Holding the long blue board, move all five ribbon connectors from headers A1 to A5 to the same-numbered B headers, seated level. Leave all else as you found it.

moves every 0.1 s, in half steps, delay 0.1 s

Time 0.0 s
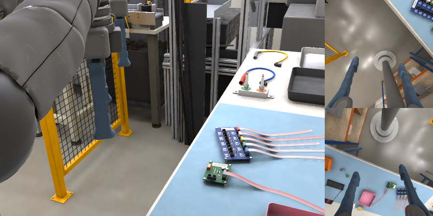C526 R471571385500600500484500599124e461530305 L470575483500600500516500401124e420511550

hold
R504502504502504499500 L505502497500498500500
R512506510505508497500 L513506496500496500500
R514508511505508497500e499498498 L517506494
Re492468493
R504502503501502497500e487438487
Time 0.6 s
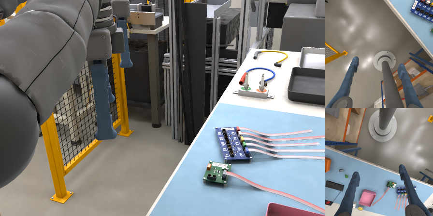C526 R472572386501600502487498599124e461531305 L472576483500600500518500402124e422511550

Re481422485
Re479418488
R500498500e476414492
Re473412495
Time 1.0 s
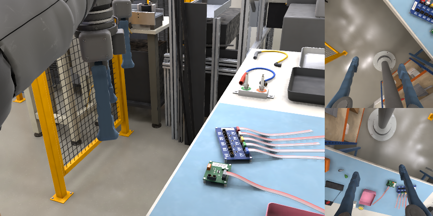C526 R473573386502600502488498599124e458519303 L472576482500600500518500402124e422511549

Re471410501
Re468410507
Re466410512
Re464410518
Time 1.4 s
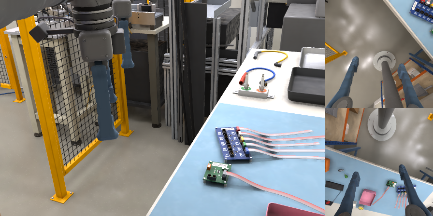C526 R473573386502600502488498599124e452500304 L472576482500600500518500402124e422511549

Re462410523
R503500501502502499460e462414528 L502502499500498500460
R511504508507508496460 L512506496500496500460
R521510516513518491460 L524510490500490500460
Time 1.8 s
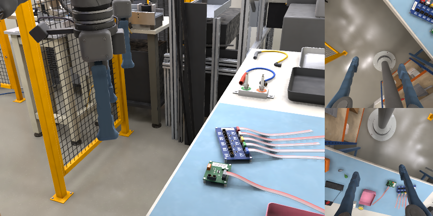C526 R473573386502600502488498599124e448489307 L472576482500600500518500402124e422511549

R533516526522528487500 L538514486500486500460
R542520531530536483500 L547518481499480498460
R545522538538542486460 L553520481499476498460
R549522540545548491460 L556522479499474498460
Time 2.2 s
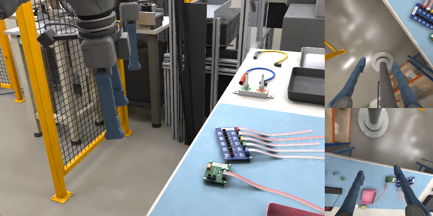C526 R478575390509599512502488599084e447489305 L478578480500600500526500403080e427511547

R553524543551552499460 L560524477501472497464
R556526546555554507460 L563524478501470497500
R557528548557554516460 L566526476501470497500
R560528549561554524460 L568526475499470498500
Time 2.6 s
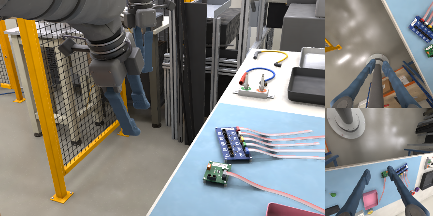C526 R486579397518592534529462588044e448500298 L488582477501600500541500409022e435512541

R561528550563552529460 L572528473499470498500
R562528549565552532460 L572530473499470498500
R563528551566550539500 L573530473499470498500
R564528553568548542472 L575530472499470498500
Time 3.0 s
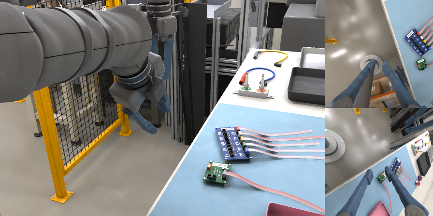C526 R496584406519579559560444556028e450517293 L500587472501600500557500418022e444515534

R566528552570546543500 L575530472498470496500
R568528551570546543500 L575530472500470496500
R567528549570546543500 L573530473500470496500
R567528549571548545500 L573528473499470498500
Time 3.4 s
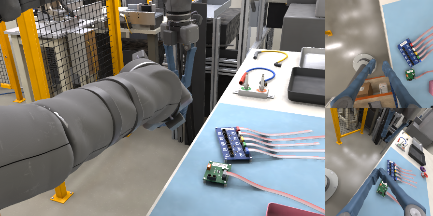C526 R509589416521553582587451509000e452543293 L514592467502600500572499431022e454519523

R567528545570550543500 L573528473499470498500
R567528545568552542500 L573528473499470498500
R566528543562554541500 L572528473500470496500
R563526542555556540500e519550553 L568526475500470496500
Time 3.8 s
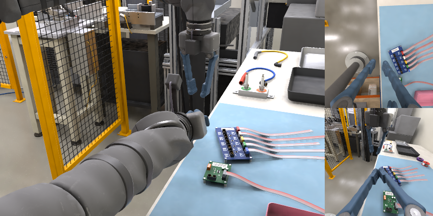C526 R518593423533529590593476473000e451560296 L525597463501600500582499443022e459522515

R562526539545558538500 L566526476498470496500
R561530532534560537500 L562526476499470498500
R559534529522562536500 L560526477499470498500
R554536524509560536500 L555526480501470497500
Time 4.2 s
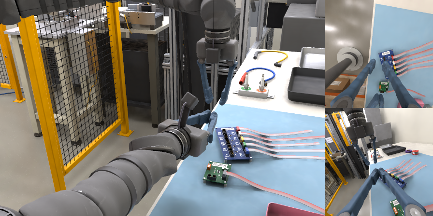C526 R529597431557514581581509442000e456565306 L537601459502600500591498459022e465526503

R550540520497560535500 L552524483500470496500
R546540515485556532500 L546526484500470496500
R539540512477554529500 L542526486498472496500
R534538506471552528500 L534530488499476498500
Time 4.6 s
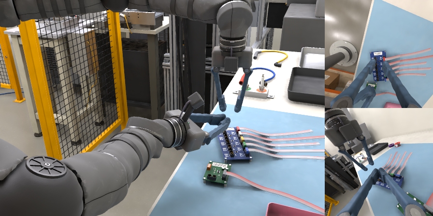C526 R538603434577525559554525419000e464561320 L546606455503600500597497476022e469531491

R527538500469550524500 L525530492499478498500
R523534497470546520500 L515532495501482497500
R518528496471542514500 L508528498501484497500
R514522497473536509500 L505526497501486497500
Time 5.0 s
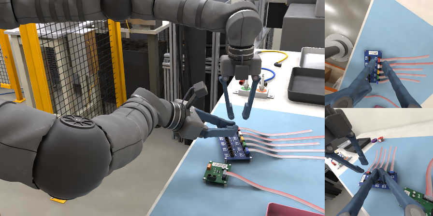C526 R544610434585543529525516404000e470558337 L550611454503600500599497490022e470536483

R510518497479532506500 L502520499499488498500
R507514496482526504500 L502516499499490498500
R505510497487520502500 L501510502
R504504498492514502500 L500506500500496500500
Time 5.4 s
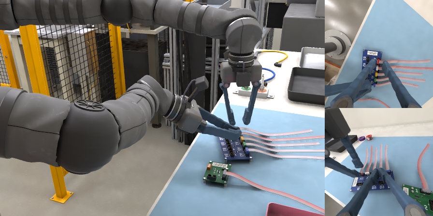C526 R546613434586550506505504400000e470560351 L551615453504600500600496498022e471538482

hold
hold
hold
hold
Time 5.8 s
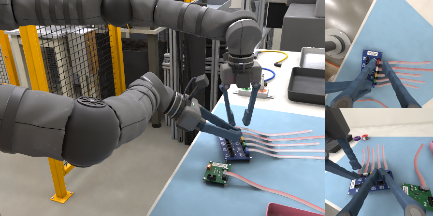C526 R546614433586551499499500400000e470561355 L551615453504600500600496499022e471539482

R504508500499502498500 L500504500
R507516501 L497508499
R509524500 L497512499
R507524501 L497512499
R506522499e499504507 L499512498
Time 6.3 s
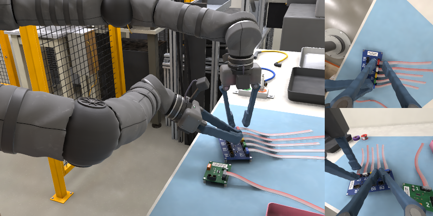C526 R547616434587550498498500400000e469562357 L551617453504600500600496499022e470539482

R503520501e499502507 L500516500
R500520500 L500520500
R498520501 L500522500
R497524499 L500518500
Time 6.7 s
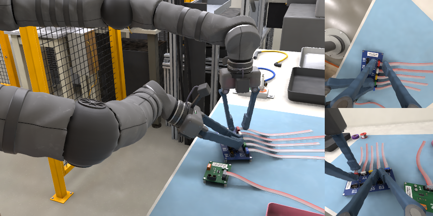C526 R548619433587550498498500400000e469563358 L550619453504600500600496499022e470541482

R495530498 L500514500
R495532498
hold
hold
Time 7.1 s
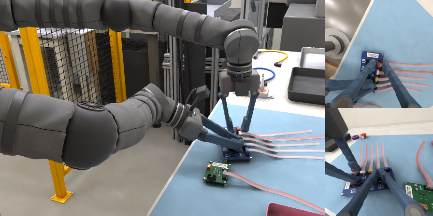C526 R548620433588548498498500400000e469564358 L550621453505600500600495499021e470542482

R496530500500500504500 L501506502500500500478
hold
hold
hold
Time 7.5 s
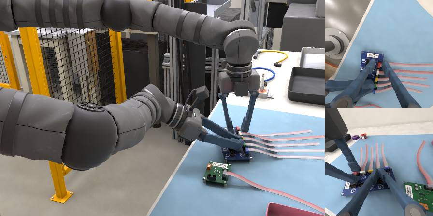C526 R548620433588548499498501400000e469564357 L550621453505600500600495499022e470542482

hold
hold
hold
hold
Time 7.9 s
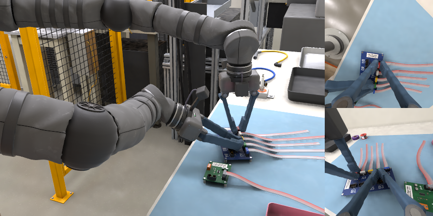C526 R548620433588548499498501400000e469564357 L551621453505600500600495499005e470542482

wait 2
R494536501498498505500 L500500500
R494542501 L502496499
L502492499
L502488499
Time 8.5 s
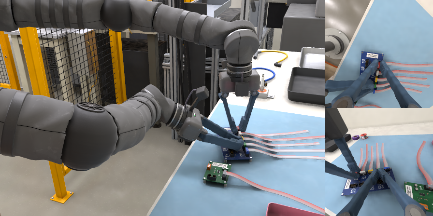C526 R548620433588547499498500400000e469564357 L551621453505600500600495499005e470542482

L502486499
L502482499
L502476499
L502474499
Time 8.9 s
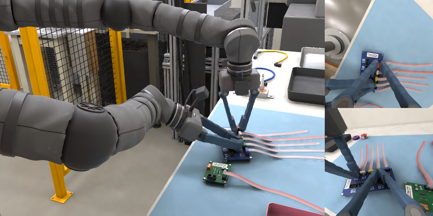C526 R548620433588547499499500400000e469564357 L550619453505600500600495499005e470541482

L501486502
hold
hold
hold
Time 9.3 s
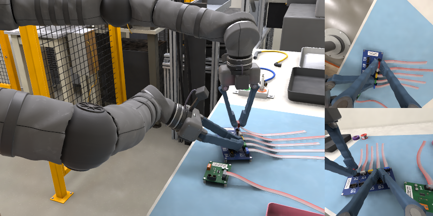C526 R548620433588547499499501400000e469564357 L550616453505600500600495499005e470539483

hold
hold
L504504500
L504506500
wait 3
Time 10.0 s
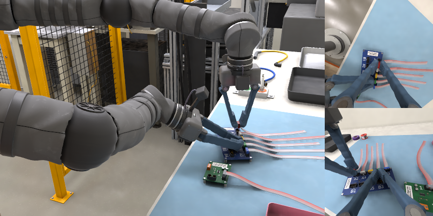C526 R548620433588547499499501400000e469564357 L550617453505600500600495499005e470539482

L491502495
L478502491
L465504484
L462508481
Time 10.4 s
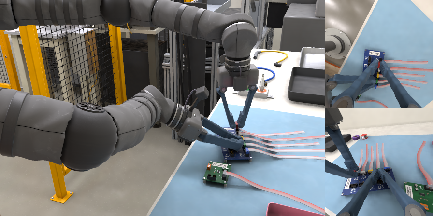C526 R548620433588547499499501400000e469564357 L548617452505600500600495499005e470539485

L466508477
L474504475
L482502478
L489502483499500503500
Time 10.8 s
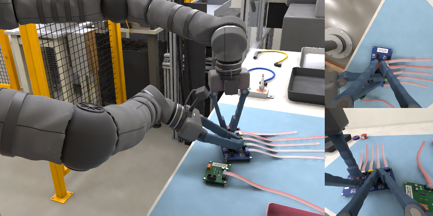C526 R548620433588547499499501400000e469564357 L542618448505600500600495499005e469538491

hold
L498504496
hold
L503504501
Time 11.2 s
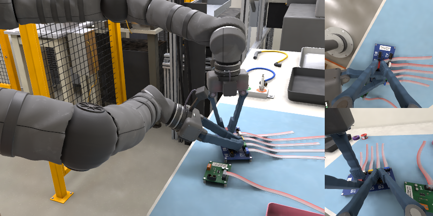C526 R548620433588547499499501400000e469564357 L541618446504600500600496499005e469538490

hold
hold
hold
L503508501500500504500
L504514503501500506500
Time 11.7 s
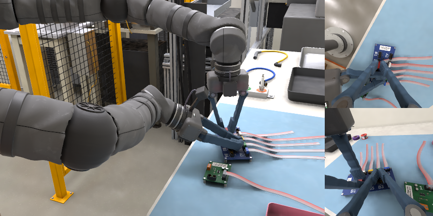C526 R548620433588547499499500400000e469564357 L541618447504600500600496499005e469538490

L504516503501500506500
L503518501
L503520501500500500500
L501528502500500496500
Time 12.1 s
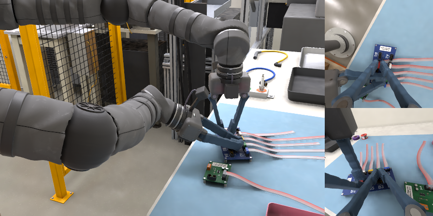C526 R548620433588547499499501400000e469564357 L541620447501600500600499499005e470539487

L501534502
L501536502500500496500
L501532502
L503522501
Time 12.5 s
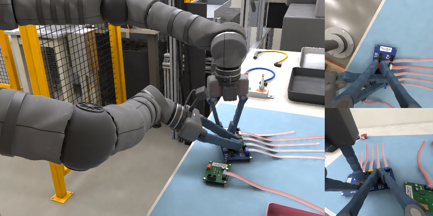C526 R548620433588547499499501400000e469564357 L541621447503600500600497499005e469540489

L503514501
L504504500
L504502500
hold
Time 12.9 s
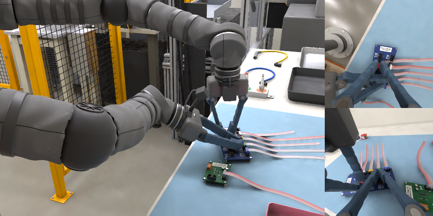C526 R548620433588547499499501400000e469564357 L541621447504600500600496500005e469540490

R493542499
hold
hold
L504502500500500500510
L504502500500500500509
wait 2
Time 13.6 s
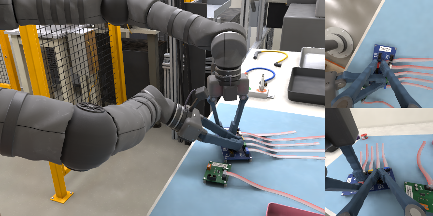C526 R548620433588547499499501400000e469564357 L541621447503600500600497500016e469539489

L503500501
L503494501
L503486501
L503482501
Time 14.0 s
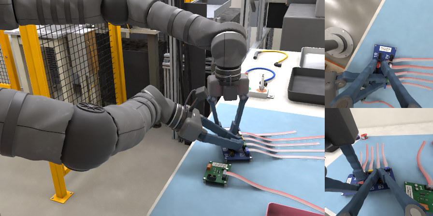C526 R548620433588547499499501400000e469564357 L541620447504600500600496500015e469539489

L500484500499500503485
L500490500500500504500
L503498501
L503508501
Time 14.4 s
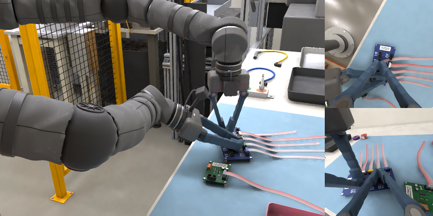C526 R548620433588547499499501400000e469564357 L541618447502600500600498499000e469538489

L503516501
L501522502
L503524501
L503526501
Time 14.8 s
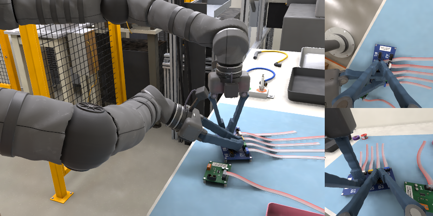C526 R548620433588547499499501400000e469564357 L541619447502600500600498500000e470538488

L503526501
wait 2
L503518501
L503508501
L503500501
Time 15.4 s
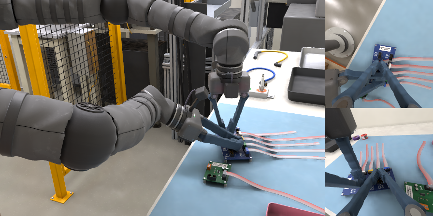C526 R548620433588547499499501400000e469564357 L541619447502600500600498500000e470539488

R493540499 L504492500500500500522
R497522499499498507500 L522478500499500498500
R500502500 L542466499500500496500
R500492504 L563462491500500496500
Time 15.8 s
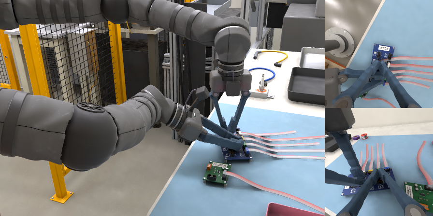C526 R548620433588548499499501400000e469564357 L543617447502600500600498500001e470538487

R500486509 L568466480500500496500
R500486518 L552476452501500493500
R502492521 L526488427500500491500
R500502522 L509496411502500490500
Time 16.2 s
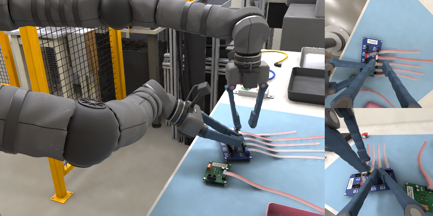C526 R548618435587550500499500400000e469563358 L553612442505600499600495500022e471538471

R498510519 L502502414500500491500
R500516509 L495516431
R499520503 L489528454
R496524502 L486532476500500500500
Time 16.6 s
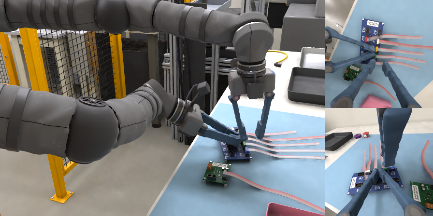C526 R548619438587549499499500400000e469564361 L553613429509600500600491500022e471539461

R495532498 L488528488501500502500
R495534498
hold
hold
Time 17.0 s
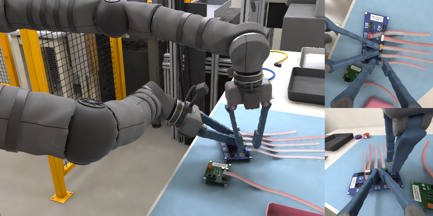C526 R548620438588548499499500400000e468565361 L551617426508600500600492500022e470541461

hold
R495534498
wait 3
L501510502
L499518503
L499526503
L500526500
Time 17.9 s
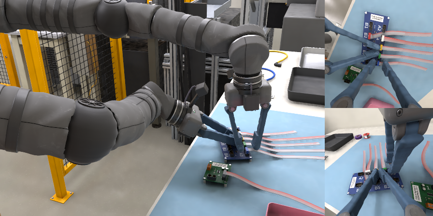C526 R548620438588548499500500400000e468565361 L551618427508600500600492500022e470541461

L500522500
L502516499
L503510501
hold
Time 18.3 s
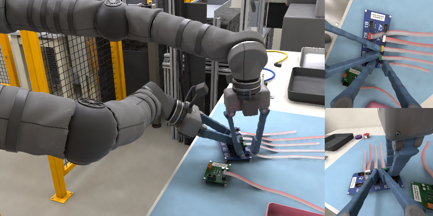C526 R548620438588548499500500400000e468565362 L550621427508600500600492500022e470543461

hold
L502504499499502503478
hold
hold
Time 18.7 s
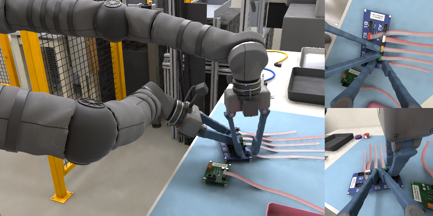C526 R548620438588548499500499400000e468565362 L551621427508600500600492499021e470544460

L500504500500500500500
hold
L503502501
hold
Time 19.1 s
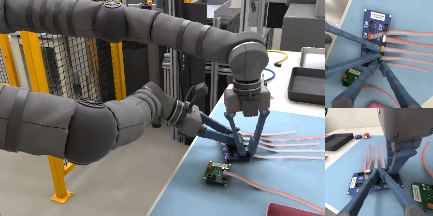C526 R548620438588548499500499400000e468565362 L550622427508600500600492499006e470544460

hold
L503498501
L504494500
L504492500
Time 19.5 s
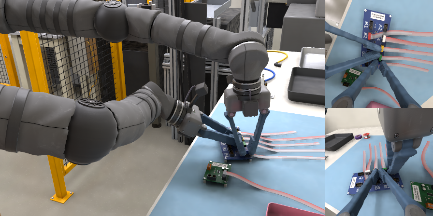C526 R548620438588548499500500400000e468565362 L550621427508600500600492499005e470544460

L504488500
L504484500
L504482500
L504476500
